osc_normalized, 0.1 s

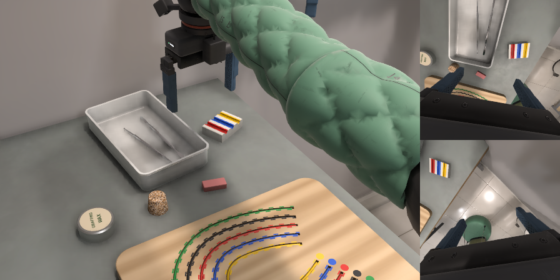R 702 -410 221, 0 0 -100, 0 -100 0, 110. L 890 -134 153, 0 0 -100, -75 -66 0, 110. Camera 803 574 596, 8 -79 -61, -99 -11 1

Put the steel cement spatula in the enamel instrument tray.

done
